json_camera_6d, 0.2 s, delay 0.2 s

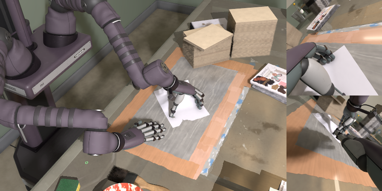R -22 202 1207, 25 60 76, 71 -65 28, 31, tips 61 118 83, 27 159 109, 4 170 117, -18 161 111, -41 133 100. L 173 60 1334, 8 74 66, -94 27 -20, 111, tips 15 20 139, 21 -106 141, 5 -106 140, -12 -106 136, -28 -107 120. Camera 1748, -6 -75 -66
{"right": {"position": [-0.022, 0.202, 1.207], "rotation": [-0.659, -0.464, 0.592, 0.708, -0.648, 0.281], "gripper": 0.031, "thumb": [0.061, 0.118, 0.083], "index": [0.027, 0.159, 0.109], "middle": [0.004, 0.170, 0.117], "ring": [-0.018, 0.161, 0.111], "little": [-0.041, 0.133, 0.100]}, "left": {"position": [0.173, 0.060, 1.334], "rotation": [0.331, 0.609, -0.721, -0.940, 0.275, -0.200], "gripper": 0.111, "thumb": [0.015, 0.020, 0.139], "index": [0.021, -0.106, 0.141], "middle": [0.005, -0.106, 0.140], "ring": [-0.012, -0.106, 0.136], "little": [-0.028, -0.107, 0.120]}}

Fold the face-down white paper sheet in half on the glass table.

{"right": {"position": [-0.023, 0.202, 1.207], "rotation": [-0.659, -0.464, 0.591, 0.708, -0.648, 0.281], "gripper": 0.031, "thumb": [0.061, 0.118, 0.083], "index": [0.028, 0.159, 0.110], "middle": [0.004, 0.171, 0.116], "ring": [-0.018, 0.162, 0.111], "little": [-0.042, 0.136, 0.096]}, "left": {"position": [0.156, 0.072, 1.327], "rotation": [0.061, 0.660, -0.749, -0.995, 0.099, 0.005], "gripper": 0.113, "thumb": [0.015, 0.021, 0.139], "index": [0.021, -0.106, 0.141], "middle": [0.004, -0.106, 0.141], "ring": [-0.012, -0.106, 0.136], "little": [-0.027, -0.108, 0.120]}}
